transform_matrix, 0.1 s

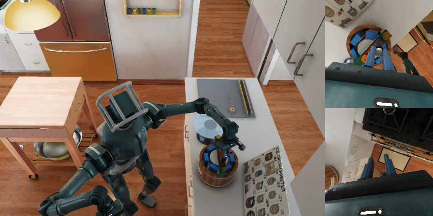R 390 -380 350, 42 0 -91, -32 -94 -15, 28. L 553 263 316, 10 -4 -99, -35 -94 0, 18. Base. Camera 775 -542 1507, -44 52 -73, 77 64 0
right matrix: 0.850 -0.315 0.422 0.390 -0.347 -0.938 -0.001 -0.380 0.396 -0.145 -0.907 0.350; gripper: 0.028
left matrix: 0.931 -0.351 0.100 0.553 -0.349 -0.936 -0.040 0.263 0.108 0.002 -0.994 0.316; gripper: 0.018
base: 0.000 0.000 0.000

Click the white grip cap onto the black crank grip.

right matrix: 0.850 -0.315 0.423 0.389 -0.347 -0.938 -0.001 -0.380 0.397 -0.146 -0.906 0.349
left matrix: 0.931 -0.351 0.098 0.554 -0.350 -0.936 -0.036 0.261 0.105 -0.001 -0.994 0.317; gripper: 0.010
